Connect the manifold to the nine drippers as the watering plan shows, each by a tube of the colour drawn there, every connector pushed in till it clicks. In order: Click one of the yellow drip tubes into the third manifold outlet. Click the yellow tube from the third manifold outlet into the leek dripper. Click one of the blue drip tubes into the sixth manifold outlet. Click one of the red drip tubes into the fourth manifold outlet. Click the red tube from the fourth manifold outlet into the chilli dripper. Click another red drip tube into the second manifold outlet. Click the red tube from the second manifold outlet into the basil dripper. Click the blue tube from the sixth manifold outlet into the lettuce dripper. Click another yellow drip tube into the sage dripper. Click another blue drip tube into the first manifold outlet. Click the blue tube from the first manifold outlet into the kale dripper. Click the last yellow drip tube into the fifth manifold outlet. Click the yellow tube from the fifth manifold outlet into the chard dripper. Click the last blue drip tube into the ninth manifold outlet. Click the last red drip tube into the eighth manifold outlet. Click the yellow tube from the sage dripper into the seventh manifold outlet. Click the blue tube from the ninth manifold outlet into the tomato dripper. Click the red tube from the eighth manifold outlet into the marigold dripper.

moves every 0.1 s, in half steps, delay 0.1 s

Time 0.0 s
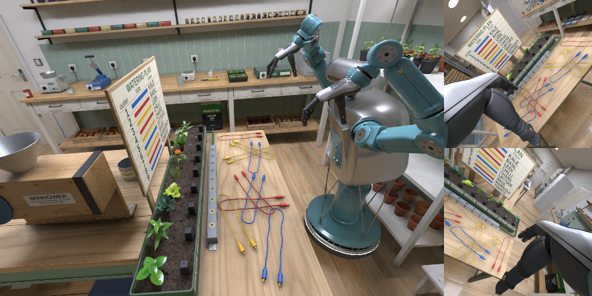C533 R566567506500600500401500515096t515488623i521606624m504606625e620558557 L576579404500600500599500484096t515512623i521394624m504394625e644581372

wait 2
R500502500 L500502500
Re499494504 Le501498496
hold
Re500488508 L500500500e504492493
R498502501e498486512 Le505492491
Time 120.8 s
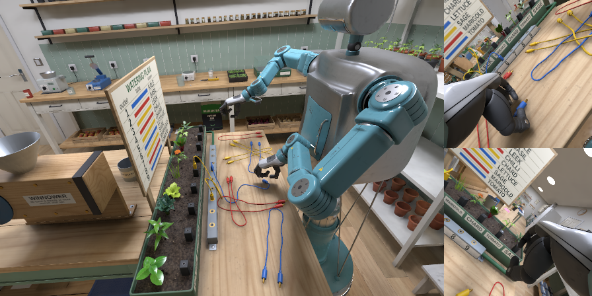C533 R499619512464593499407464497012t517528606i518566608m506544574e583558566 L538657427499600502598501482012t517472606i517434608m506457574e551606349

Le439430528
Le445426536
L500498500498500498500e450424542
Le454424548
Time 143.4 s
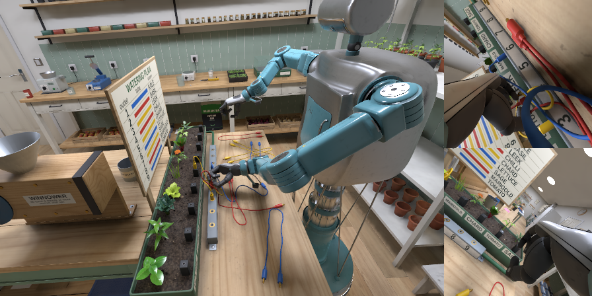C533 R499620512464593499407464497012t517528606i518566608m506544574e583558566 L477645411422521441560500420009t518470606i517435608m507457574e538593360

hold
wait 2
Lt500496500i501505500
hold
L502500500i501505500
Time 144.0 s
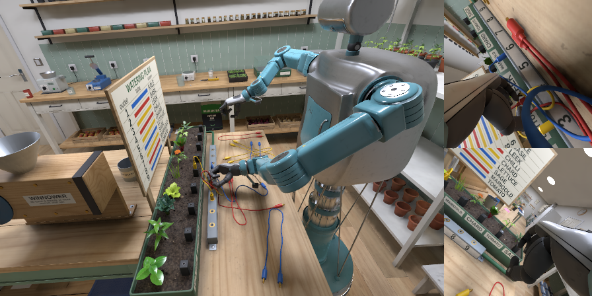C533 R499620512464593499407464497012t517528606i518566608m506544574e583558566 L477645411422521441561500420005t518468606i518438608m507457574e538593360

Lt500498500i500505500
Lt500498500i500505500
Lt500498500i500505500
Lt500497500i501505499
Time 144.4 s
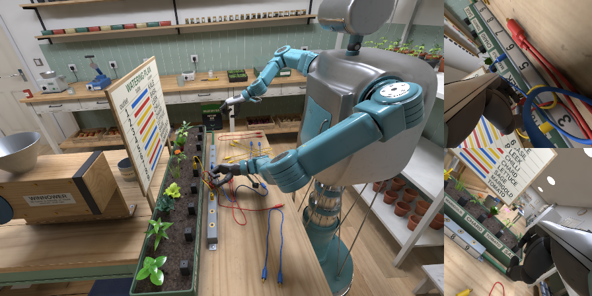C533 R499620512464593499407464497012t517528606i518566608m506544574e583558566 L477645411422521441561500420000t518465606i519444608m507457574e538593360

Lt500501500i500501499
Lt501495497i502507496m500500498
Lt501490494i502511493m500500497
L500502500t502487492i503514491m500500497
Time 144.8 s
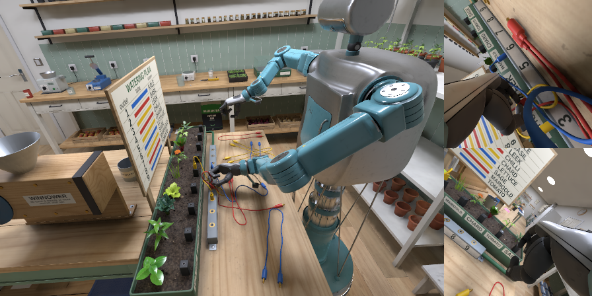C533 R499620512464593499407464497012t517528606i518566608m506544574e583558566 L477645411422521441561500420000t518464606i520445608m507457573e538593360

Lt502485492i502516490m500500497
Lt502485491i502517488m500500497
Lt503484491i504517488m500500497
Lm500500497
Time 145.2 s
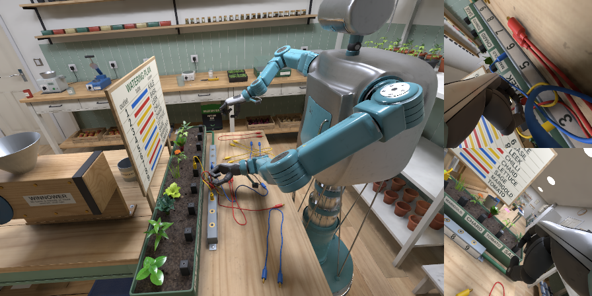C533 R499620512464593499407464497012t517528606i518566608m506544574e583558566 L477644411422521441561500420000t517463605i519447608m507457569e537593360

Lm500500497
hold
Lt502483490i504517487m500500497
L500500500500500500500
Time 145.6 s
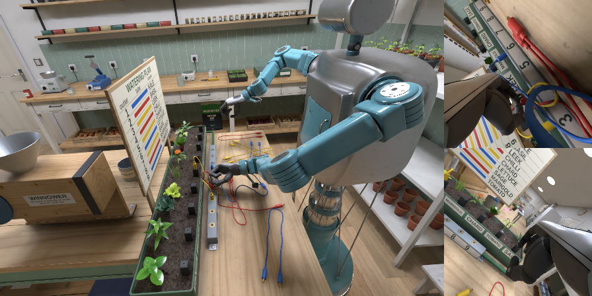C533 R499620512464593499407464497012t517528606i518566608m506544574e583558566 L477644411422521441561500420000t517463606i519447608m507457566e537593360

hold
Lm500499499
hold
hold
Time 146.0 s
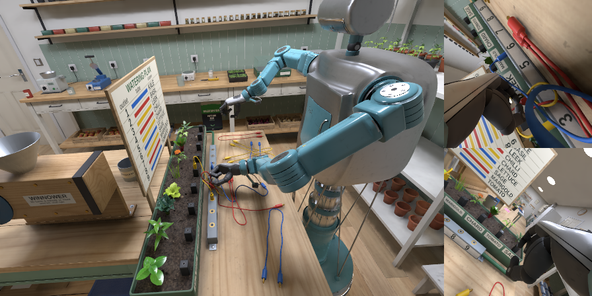C533 R499619512464593499407464497012t517528606i518566608m506544574e583558566 L477644411422521441561500421000t518463606i519447608m507456563e537593360

Lt502484490i504516488m500499500
Lt501491495i502508494m500500503
Lt500501499i500497498m500501504
Lt500505501i499492499m499499508
Li498492499m499500506
Li498493500m500500506
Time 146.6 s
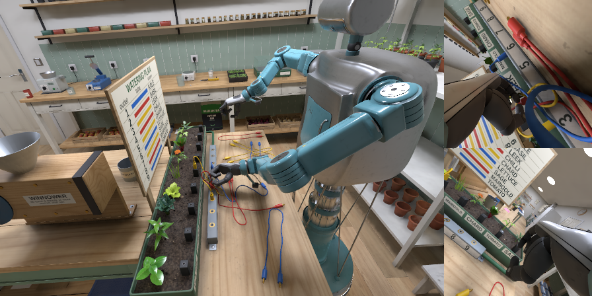C533 R499620512464593499407464497012t517528606i518566608m506544574e583558566 L477644411422521441561500420001t518465606i519442607m506456570e537593360

Li499495500m500500502
Li499497501m500500502
Lt500503500i499495501
L500502500m500501501
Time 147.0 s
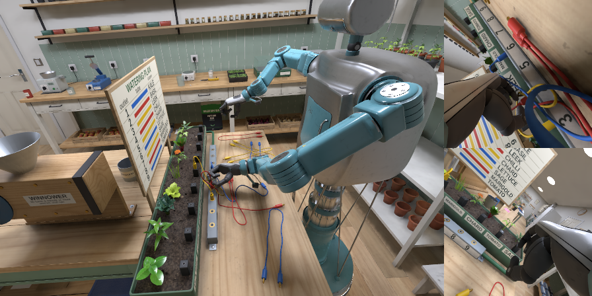C533 R499620512464593499407464497012t517528606i518566608m506544574e583558566 L477644411422521441561500420006t518468607i518436608m506456574e537593360

L502502500
L502502500i499499500
Li500501500
hold
Li500502500
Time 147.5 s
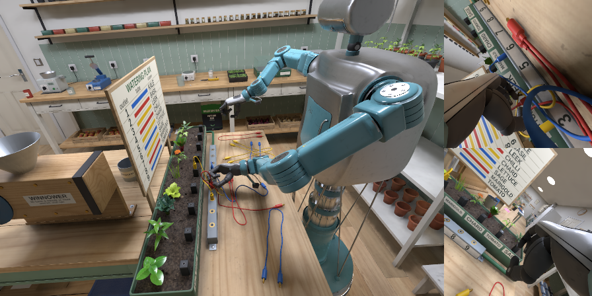C533 R499620512464593499407464497012t517528606i518566608m506544574e583558566 L477645411422521441561500420010t518470607i517433608m506457574e538593360

Lt500497500i501505500
L500502498t500497498i501504498
L498502498t500500499i500502500
Lt500498500i500505500
Lt500498501i500504501
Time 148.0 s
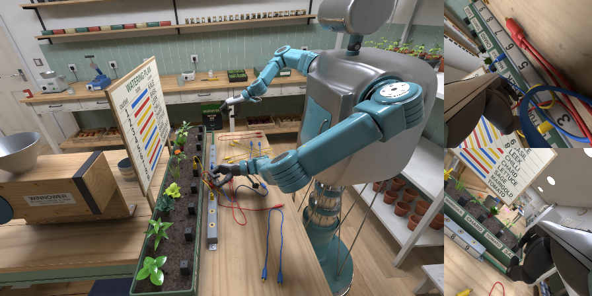C533 R499620512464593499407464497012t517528606i518566608m506544574e583558566 L477645411422521441561500420006t518468606i518437608m506457574e538593360

Lt500497501i501505500
Lt500497500i501505500
Lt500497500i501505500
Li501505500
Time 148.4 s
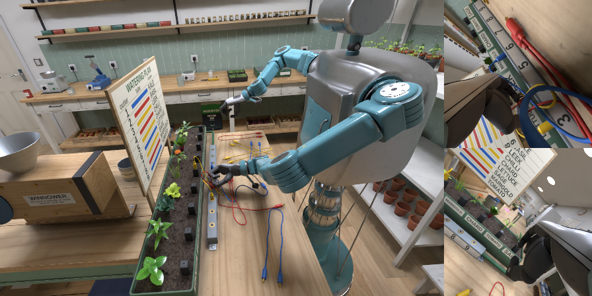C533 R499620512464593499407464497012t517528606i518566608m506544574e583558566 L477645411422521441561500420000t518465607i519443608m506457574e538593360

Lt500500499i500502499
Lt501494496i501508495m500500498
Lt501489493i502512492m500500497
Lt502487493i503513492m500500497
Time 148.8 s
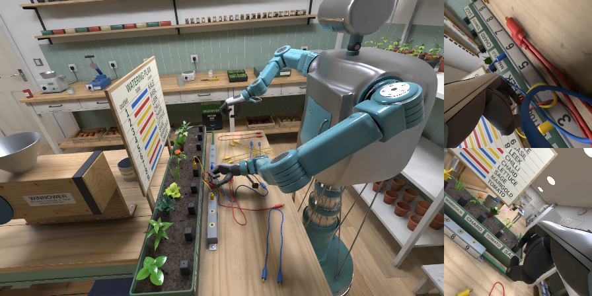C533 R499620512464593499407464497012t517528606i518566608m506544574e583558566 L477645411422521441561500421000t518464606i519446608m506457573e538593360

Lt502486492i503514491m500500497
Lt502484491i503515490m500500497
Li503516489m500500497
Lt502484491m500500497
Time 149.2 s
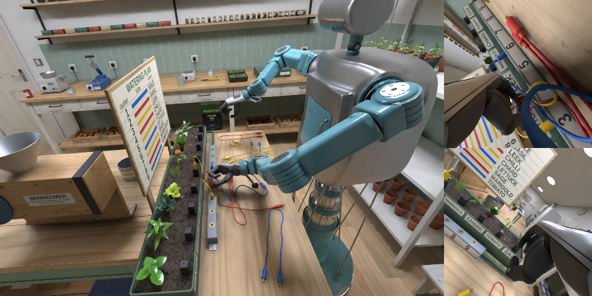C533 R499620512464593499407464497012t517528606i518566608m506544574e583558566 L477645411422521441561500421000t517463605i519447608m506457569e538593360

Lt502484490m500500497
hold
Li503517488m500500497
hold
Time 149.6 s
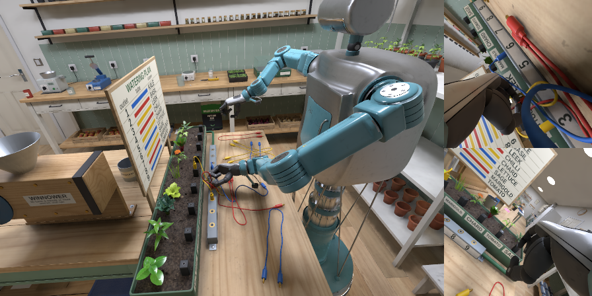C533 R499620512464593499407464497012t517528606i518566608m506544574e583558566 L477645411422521441561500421000t517462605i519446608m506457566e538593360

L500500500500500500500
Lt503484490m500499499
hold
hold
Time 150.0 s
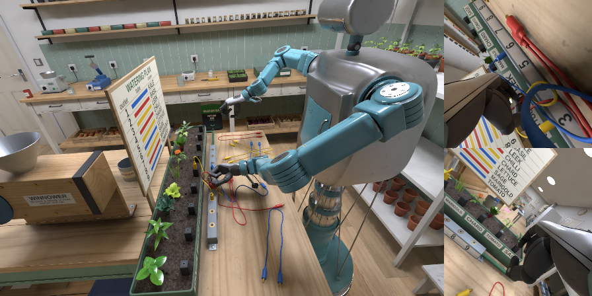C533 R499620512464593499407464497012t517528606i518566608m506544574e583558566 L477644411422520441561500421000t518462606i519447608m506456563e538593360

Lt502484491i503516489m500499500
Lt502490494i502509493m500500503
Lt501499499i500499498m500500506
Lt500505501i499492500m500501508
Lt500505501i499492500m500500504
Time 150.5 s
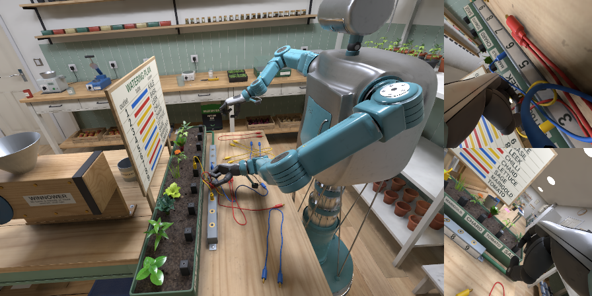C533 R499620512464593499407464497012t517528606i518566608m506544574e583558566 L477644411422520441561500421000t518463606i519446607m506456566e538593360

Lt500505501i499493501m500500502
Lt500502500m500500502
hold
Lt500502500i499495500m500500502
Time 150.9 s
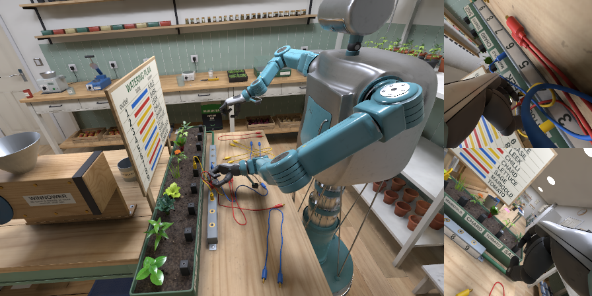C533 R499620512464593499407464497012t517528606i518566608m506544574e583558566 L477645411422521441561500421006t518468606i518437608m506456572e538593360

L502502500m500500502
L502502502t500502500
L502502502500502498500
hold
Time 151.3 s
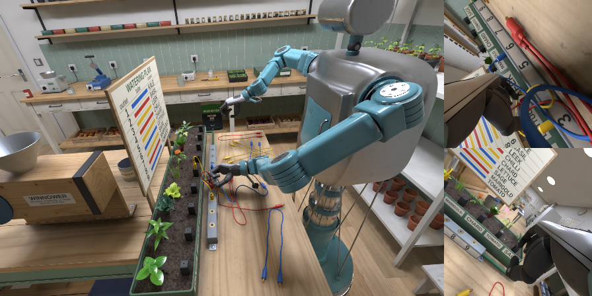C533 R499620512464593499407464497012t517528606i518566608m506544574e583558566 L477645411422521441561500420010t518470606i517433608m506456574e538593360

L500500500500500500500i500501500
hold
L500500500t500496500i500503500
Li501505500
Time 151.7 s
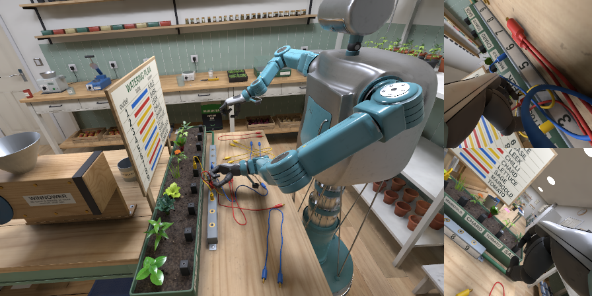C533 R499620512464593499407464497012t517528606i518566608m506544574e583558566 L477645411422521441560500420010t518470606i517434608m506456574e538593360

L500500498i501505500
Li501505500
Lt500499500i500505500
Lt500499500i500505500
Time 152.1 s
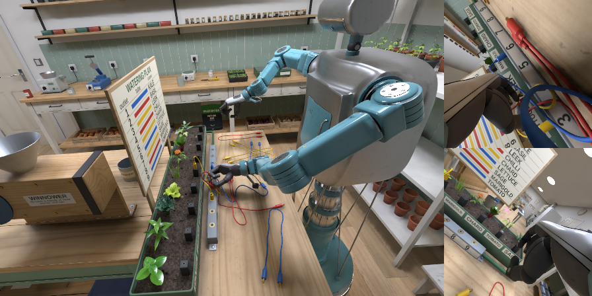C533 R499620512464593499407464497012t517528606i518566608m506544574e583558566 L477645411422521441560500420003t518466606i518440608m506456574e538593360

Lt500498500i500505500
Lt500497500i501505500
Lt500497500i501505500
Lt500501499i500502499
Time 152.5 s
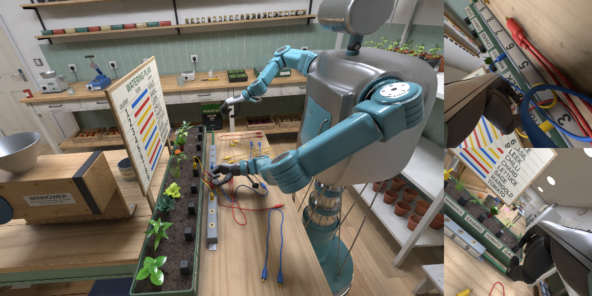C533 R499620512464593499407464497012t517528606i518566608m506544574e583558566 L477645411422521441560500420000t518464607i519445609m506456574e538593360

Lt501493496i502508495m500500499
Lt502486492i503514490m500500497
Lt502482490i503517488
Li503517488m500500497
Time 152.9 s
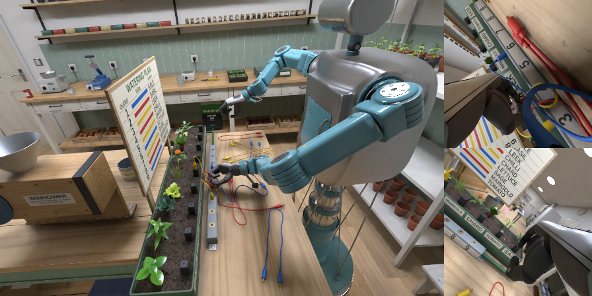C533 R499619512464593499407464497012t517528606i518566608m506544574e583558566 L477644411422521441560500420000t518462606i519446608m506456572e538593360

Lm500500497
Li504517488m500500497
Lt503484490m500500497
Lm500500497
